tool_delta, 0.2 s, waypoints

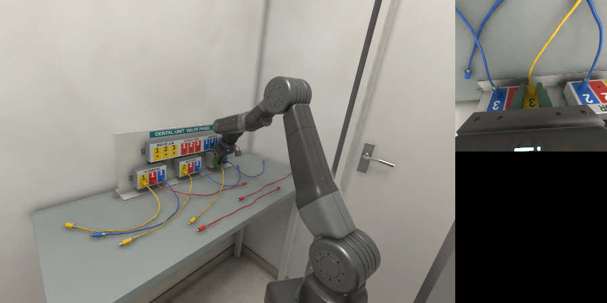R -22 388 976, -30 90 30, -71 0 -71, 24. Base. Camera 1298, 2 31 95, 100 -8 0

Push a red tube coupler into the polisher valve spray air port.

R500500499
